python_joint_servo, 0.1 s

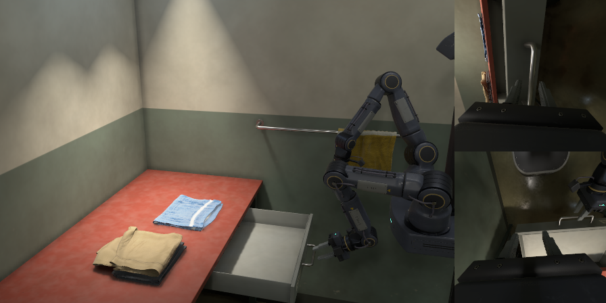R joints -17 29 -2 119 -38 35 46, 411 -128 971, 14 0 -99, 0 100 0, 50. L joints -8 91 -4 115 14 -87 78, 457 96 759, 87 -1 -48, -48 2 -87, 36. Torso joints 583. Base. Camera 355 1780 1768, 27 -91 -32, -96 -28 -2
right.servo_j([-0.297, 0.511, -0.029, 2.074, -0.656, 0.613, 0.801])
right.gripper.move(0.050)
left.servo_j([-0.132, 1.593, -0.075, 2.011, 0.238, -1.523, 1.362])
left.gripper.move(0.036)
torso.move(0.583)
base.move(0.000, 0.000, 0.000)

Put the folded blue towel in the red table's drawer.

right.servo_j([-0.266, 0.556, -0.020, 1.981, -0.635, 0.642, 0.750])
left.servo_j([-0.180, 1.471, -0.070, 2.108, 0.279, -1.373, 1.267])
left.gripper.move(0.044)
